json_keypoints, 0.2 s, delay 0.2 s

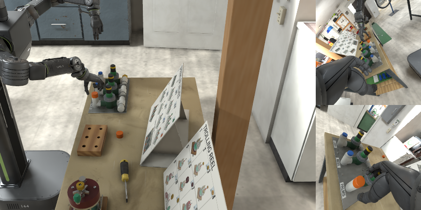R 478 -159 108, 0 0 -100, 80 59 0, 51, tips 13 7 105, 20 71 105, 5 71 105, -8 35 52, -18 33 48. L 444 281 203, 1 0 -100, -26 97 0, 31, tips 13 -17 105, 20 -61 105, 6 -61 105, -9 -34 55, -18 -32 50. Base. Camera 745 -1588 995, 3 82 -56, 100 -3 1
{"right": {"points": [477.5, -158.8, 227.5, 449.4, -180.2, 107.4, 506.6, -138.0, 107.6], "thumb": [12.9, 7.4, 104.5], "index": [20.2, 71.2, 105.2], "middle": [4.8, 70.9, 104.9], "ring": [-8.4, 34.9, 52.3], "little": [-18.4, 33.0, 47.6]}, "left": {"points": [443.0, 281.4, 322.6, 436.9, 306.1, 202.6, 450.2, 256.4, 202.7], "thumb": [12.6, -17.2, 104.5], "index": [19.8, -61.4, 105.2], "middle": [5.5, -61.1, 105.5], "ring": [-8.6, -34.1, 55.3], "little": [-18.0, -32.4, 50.2]}, "base": [0.0, 0.0, 0.000]}

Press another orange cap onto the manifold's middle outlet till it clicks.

{"right": {"points": [490.9, -257.3, 241.1, 462.9, -278.2, 121.1, 519.3, -236.5, 121.1], "thumb": [12.6, 8.0, 104.7], "index": [20.1, 71.4, 105.0], "middle": [5.1, 70.4, 105.1], "ring": [-8.4, 34.9, 54.0], "little": [-18.3, 32.9, 49.3]}, "left": {"points": [441.9, 280.4, 323.2, 435.9, 305.3, 203.2, 449.2, 255.6, 203.2], "thumb": [12.6, -17.0, 104.9], "index": [19.8, -60.8, 105.2], "middle": [5.5, -61.2, 105.2], "ring": [-8.6, -34.2, 54.6], "little": [-17.8, -32.4, 50.3]}, "base": [0.1, 0.0, 0.000]}
